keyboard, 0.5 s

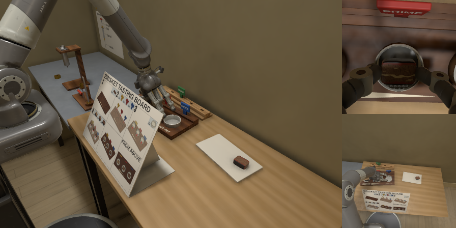R -93 580 987, 14 98 10, 68 -3 -73, 46, tips 0 -36 176, 30 107 171, 0 33 178, -30 111 168. Base. Camera 651, -1 54 84, 100 1 0

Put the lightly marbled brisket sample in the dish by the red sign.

> f4 x15
